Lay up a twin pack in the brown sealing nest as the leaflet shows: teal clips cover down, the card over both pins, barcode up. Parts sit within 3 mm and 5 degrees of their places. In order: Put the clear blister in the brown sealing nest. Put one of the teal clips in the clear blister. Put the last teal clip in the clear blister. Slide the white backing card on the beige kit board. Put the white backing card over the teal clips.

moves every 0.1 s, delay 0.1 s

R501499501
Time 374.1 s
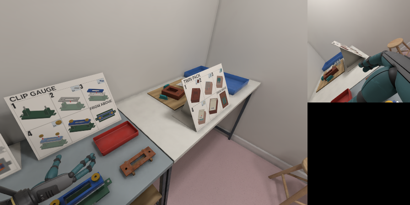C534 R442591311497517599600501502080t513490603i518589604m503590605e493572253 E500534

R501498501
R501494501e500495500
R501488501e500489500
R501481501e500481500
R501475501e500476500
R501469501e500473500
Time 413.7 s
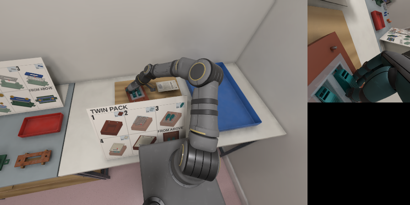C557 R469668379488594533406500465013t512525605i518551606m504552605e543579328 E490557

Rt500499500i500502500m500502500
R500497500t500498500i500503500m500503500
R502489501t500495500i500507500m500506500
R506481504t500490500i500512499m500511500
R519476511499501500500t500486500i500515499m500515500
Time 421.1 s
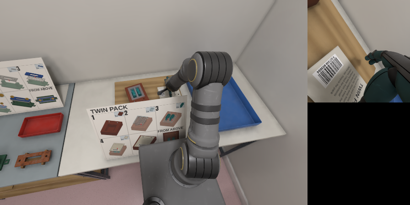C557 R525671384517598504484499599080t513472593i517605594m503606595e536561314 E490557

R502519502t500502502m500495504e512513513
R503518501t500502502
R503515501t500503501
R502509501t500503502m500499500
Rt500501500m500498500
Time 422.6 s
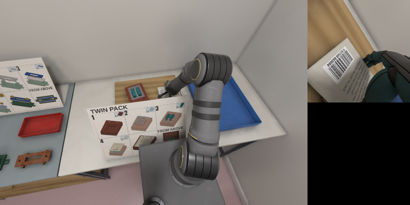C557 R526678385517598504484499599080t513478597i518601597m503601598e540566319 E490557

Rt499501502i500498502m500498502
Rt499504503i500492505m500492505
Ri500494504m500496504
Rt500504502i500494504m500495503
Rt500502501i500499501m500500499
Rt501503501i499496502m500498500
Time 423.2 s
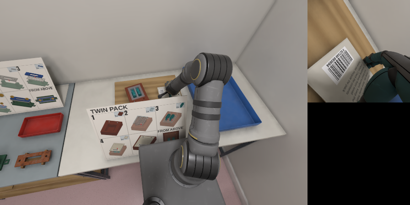C557 R526678385517598504484499599080t512481599i518596601m503595602e540566319 E490557

Rt501507502i499492502m500497500
Rt500510503i499491503m500496501
R501499499i500492502
R500491499t500511504i500490504m500496502
R500480500
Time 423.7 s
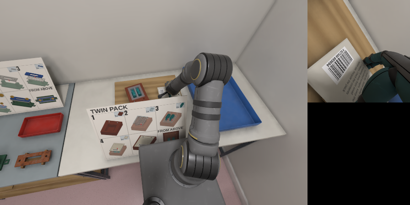C557 R526678385517598504484499599080t512484600i518594601m503593602e540565318 E490557

R498465500500503501500t500510503i500489504
R494455500501507503500i500490503
R479457498502517507500
R465466496504525511500t499509502m500491502
R455480494504532514500t499509503i500496502m501490503
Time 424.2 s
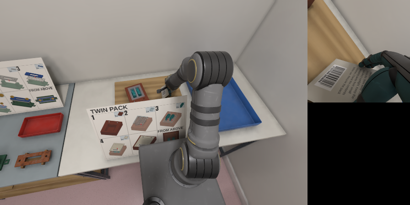C557 R522664385513599504494497600080t513488602i518587604m503594603e529556308 E490557

R455491493504534514500t498505502i500500501m501491503
R457497493504536514500t498503501i500502500
R458500494505536514500t499503501i500503499m501493502
R459500494505536513500t500503501
R459500494505536512500t500502500m501494501
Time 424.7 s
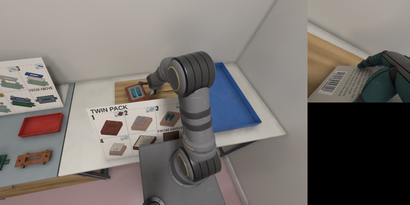C557 R504660382495599509544494590080t512487602i518587605m503594604e520557307 E490557

R457500493505536511500t501499500i499504498m500501499
R455500493505536510500
R453501493505534508500
R453503494504532506500i500501500
R458509494503525504500
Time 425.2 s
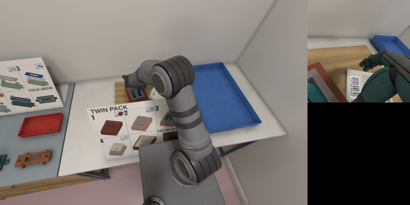C557 R485660380488597521583498556080t513487602i517591603m504591604e509565311 E490557

R467513495502519502500
R480512497
R491506499501505501500
hold
R501499500
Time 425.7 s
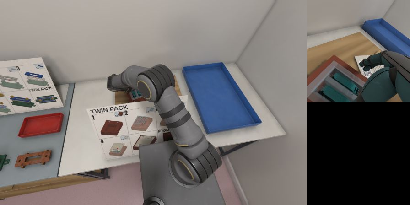C557 R474664378491596526593499537080t513487602i518591603m504591604e503573313 E490557

hold
hold
R505493500500499500500t500505502i500495502m500496501
R511486500500497500500
R517484500499490499500m500496501
R521487500497482498500t500503501i500496501m500495501
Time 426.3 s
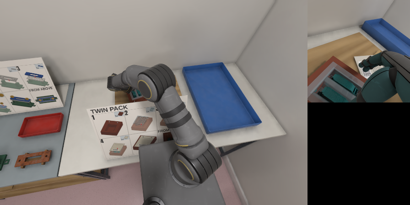C557 R476662378490596526592499539080t513491604i518587605m504588605e505569312 E490557

R524492500496473497500m500496500
R524495500496467497500t500503501i501500500m500499500
R524497500496464496500t500510502i500497501m500499500
R523498500496463496500t500502500i500499500
R521499500496463495500t500506501i500495501m500497500
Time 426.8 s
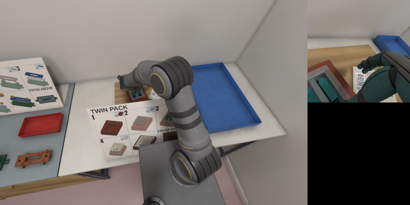C557 R485659378486598516569498572074t513497605i518584606m504585605e515559307 E490557

R520500500497463495500t500513501i500490501m500494500
R519502500497463495500t499497499i500502499m500500499
R519503500498463495500m500502500
R518505500499463495500
R518507500499463495500
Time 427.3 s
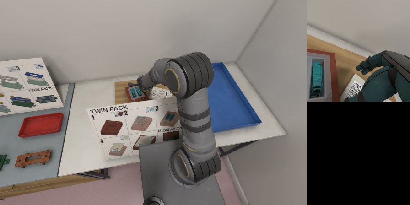C557 R493659378488599505522498598072t512498605i518582606m504583605e522555304 E490557

R517511499500463494500
R515515499500464494500
R510518499501466495500
R505518501501469496500
R501518501502475497500
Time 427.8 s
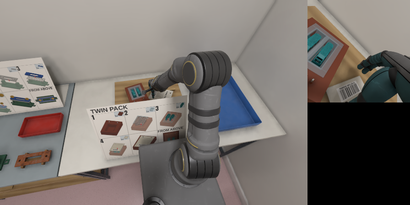C557 R499665377495600500471499596076t512495604i518584605m504584605e536558311 E490557

R500516502502481498500
R500511501501489499500
R500506501
hold
R500500500
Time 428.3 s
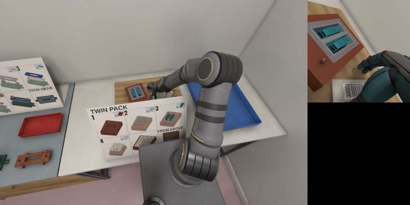C557 R499670377498600501451498587076t512495604i518584605m504584605e543563315 E490557

hold
hold
R499509500500501501500
R498518501500502501500
R499522501
R501519502
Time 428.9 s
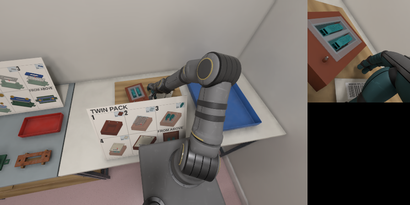C557 R498675377497600501453498588076t512495604i518584605m504584605e544566318 E490557

R509511504500501500500
R517505506
R523501507
R525500508
R524500507
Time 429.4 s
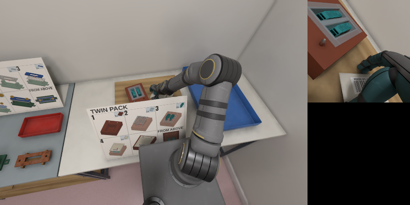C557 R504678380497600501453498588076t512495604i518584605m504584605e549569320 E490557

R521498507
R514489504
R506481502
R501482500
R500489500
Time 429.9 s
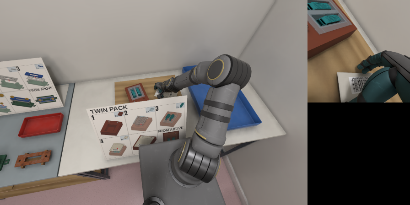C557 R510673381497600501453498588076t512495604i518584605m504584605e552566317 E490557

R500496500
hold
hold
hold
R502497501500504499500t500495499i500505499m500505500
R505495501501509498500t500489496i500510496m500511497
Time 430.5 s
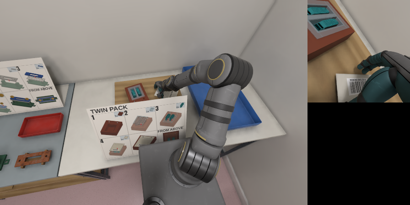C557 R510672381497600501454498589078t512494604i518585605m504585605e551565316 E490557

R507494502501516496500t499486494i500514493m500515494
R509494502502521495500t498489494i500511494e463485493
R510495503502525494500t500493496
R511496504501528493500
R512497504501530493500
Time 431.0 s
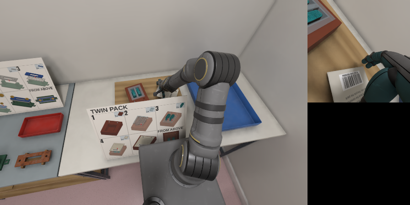C557 R513671382504600502481499598080t512480598i518599598m504600600e536560313 E490557

R511497505501530492500
R512497505501530492500t501500500e455504494
R512498505500528492500
R513500504499525494500
R512502503498520495500
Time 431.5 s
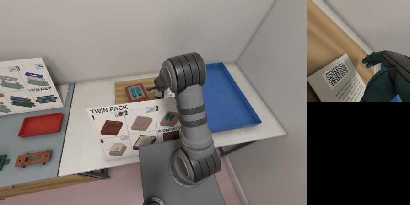C557 R519670384514599499522498597080t513480598i518599598m504600599e519561312 E490557

R508502502498513497500
hold
hold
hold
hold
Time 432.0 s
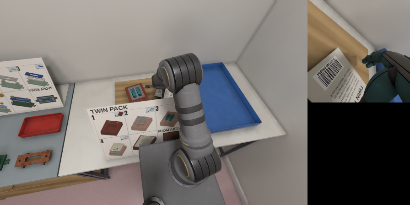C557 R521670384517598495533499594080t513480598i518599598m504600599e519563313 E490557

R502505500
R504511499500501500500
R505517499
R504519499
R503518499
R503514499
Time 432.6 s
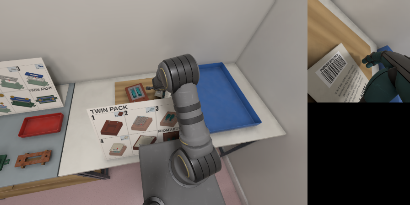C557 R522675384517598495534499594080t513480598i518599598m504600599e517566316 E490557

R502509500
hold
hold
hold
hold
Rt500504503i500496503m500495503
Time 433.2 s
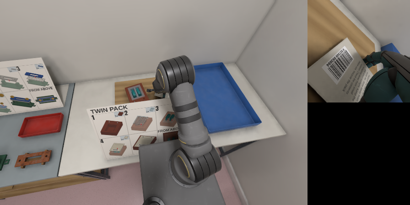C557 R522679384517598495534499594080t513480598i518599598m504600599e516568317 E490557

hold
Rt500504502i500495503m500495503
Rt500501500i500498501
Rt500503500i500495502m500499500
Rt500507502i500492503m500498500
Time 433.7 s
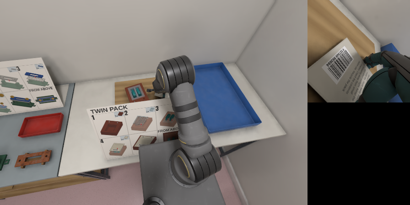C557 R522678384517598495534499594080t513482599i518596601m504594603e516567317 E490557

Rt500511503i500490503m500497500
hold
R501498500t500511503i500490503m500496501
R501496500
R501492500t500509503i499489504
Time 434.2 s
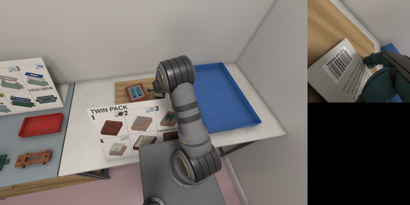C557 R522678384517598495534499594080t513486601i518595601m504593603e517567317 E490557

R500489500
R500489500
hold
hold
hold
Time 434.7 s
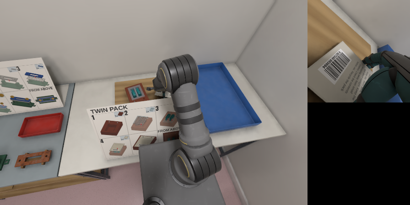C557 R522675384517598495534499594080t513486601i518595601m504593603e518565315 E490557

hold
R501491500
R499480500
R493467500501504502500
R484462498502510504500
R468467496504518507500
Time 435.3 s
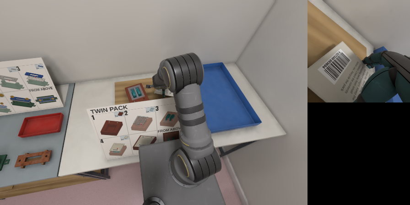C557 R520666384515599496537498593080t513486601i518595601m504593603e520561311 E490557

R454478494505524509500
R444489493507529511500
R442496492508532512500e473511500
R441499491510533511500t499508502i500489504m500496501
R440500491511533510500
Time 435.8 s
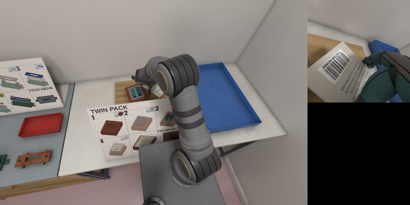C557 R499661381500600503571498570080t513486601i518595601m504593603e513562309 E490557

R440501491512531508500
R443503492511528507500
R453509493509521505500
R465513495506515503500
R480511497
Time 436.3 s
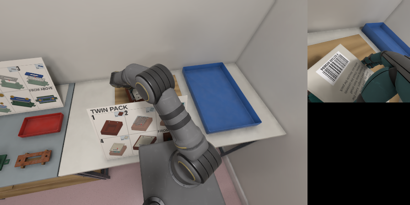C557 R476663378495598519592498539080t513486601i518595601m503593603e500572311 E490557

hold
hold
hold
hold
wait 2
R501499501
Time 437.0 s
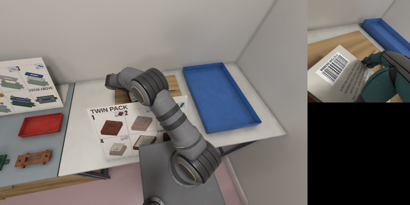C557 R474664378495598520593497537080t513486601i518595601m503593603e498574311 E490557

hold
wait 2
R501500500504501502500
R501501499509501503500
R501502499512501504500
R500504498512501503500t499507502m501495502
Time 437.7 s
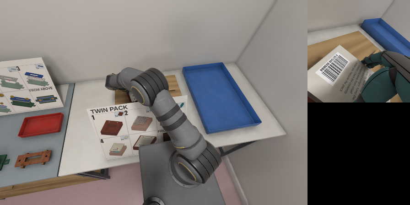C557 R474664378493596525593497536080t513486601i518595601m503593603e498573310 E490557

R500507499509501502500
R500510500
R501510500
R501509500
R501506500
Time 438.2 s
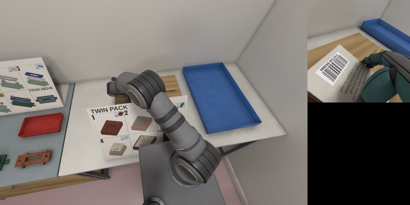C557 R474668378491593535594496534080t513485601i518594601m504593604e496574309 E490557

hold
hold
hold
hold
hold
Rt500504501i499495502m500497500
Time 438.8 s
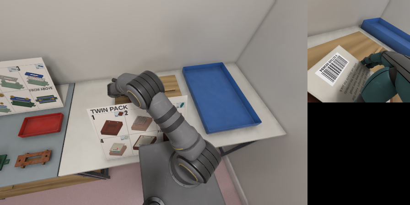C557 R474669378491593535594496535080t513485601i518594602m504593604e495575309 E490557

Rt501500500i500500501m500500501
Rt500499499i500501499m500501499
Rt500498499i500501499m500501499
R501499500t499497498i500502498m500502498
R501497501t497497498i500503498m500503498
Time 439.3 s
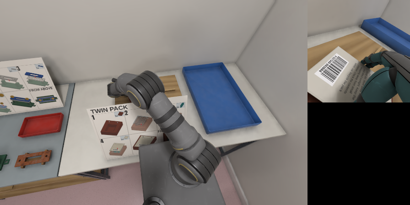C557 R474669378491593535594496535080t513484600i518596600m504595603e495575309 E490557

R501489500t500493496i500506496m500507495
R502480501t499495497i500504497
R506466501
R513457502t501500499e516473488
R530454505t501500500e524467486
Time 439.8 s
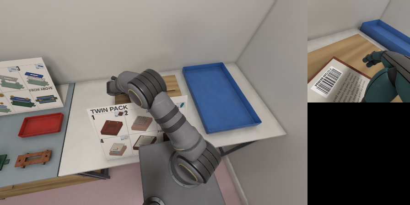C557 R475662378491593535594496535080t512477596i518601597m504602598e499569307 E490557

R546457508e529466485
R561465511
R567471511
R570475512m499500500
R570477512
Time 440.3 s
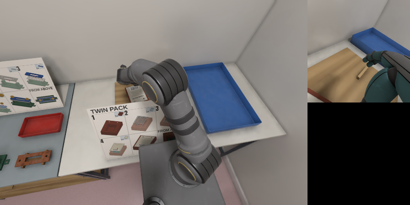C557 R495646382491593535594496535080t513477596i518601597m504602598e512557301 E490557

R568478512
R564480510
R554483509
R543487507
R526492505500500500500
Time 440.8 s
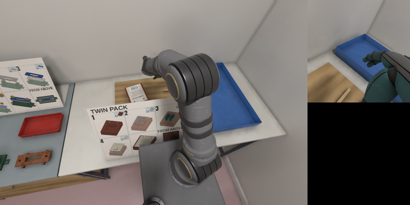C557 R521638386491593535594496535080t513477596i518601597m503602598e522551297 E490557

R513496502
hold
hold
hold
hold
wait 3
